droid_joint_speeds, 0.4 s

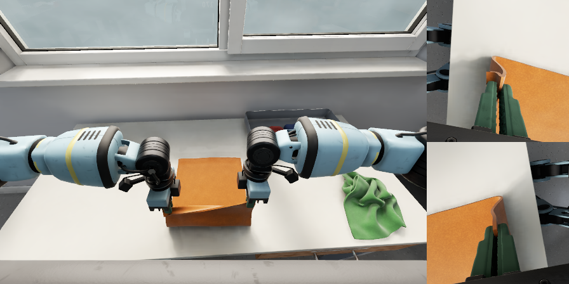R joints 98 33 -97 113 88 -83 -10, 362 -108 884, -21 1 -98, -98 -1 21, 3. L joints 98 37 -101 116 -97 81 -9, 354 136 864, -17 1 -98, 98 0 -17, 6. Torso joints 463. Base. Head 0 48. Camera 156 0 1379, 67 0 -74, 0 -100 0

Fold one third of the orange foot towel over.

[-0.08, -0.21, 0.01, -0.76, 0.40, -0.14, -0.57, 1.00, -0.10, -0.22, 0.05, -0.76, 0.48, 0.17, -0.59, 0.93, 0.000, 0.000, 0.000, 0.000, 0.00, 0.00]
